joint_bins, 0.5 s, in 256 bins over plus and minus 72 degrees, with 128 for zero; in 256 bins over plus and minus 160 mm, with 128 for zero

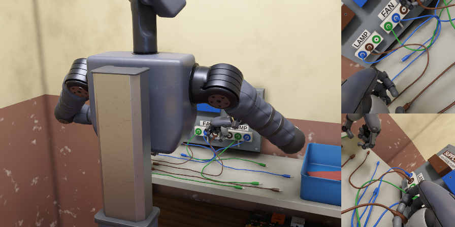R joints 39 37 -48 88 93 -52 -62, 551 -85 95, 19 30 -93, 13 93 33, 0, tips 19 36 106, 19 56 107, 6 45 62, -10 43 56, -22 42 51. L joints 44 44 -85 132 7 -86 76, 396 112 65, 7 7 -100, -98 16 -6, 9, tips 18 -30 106, 18 -64 108, 6 -43 74, -10 -40 66, -22 -39 59. Torso joints 760. Base. Camera -971 -456 673, 90 34 -28, 35 -94 -2

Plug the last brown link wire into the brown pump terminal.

132 118 128 112 132 124 114 1 128 128 128 128 128 128 128 128 128 128 128 128 128 128 128 122 131 123 129 119 126 137 24 128 128 128 128 128 128 128 128 128 128 128 128 128 128 128 128 128 128 128
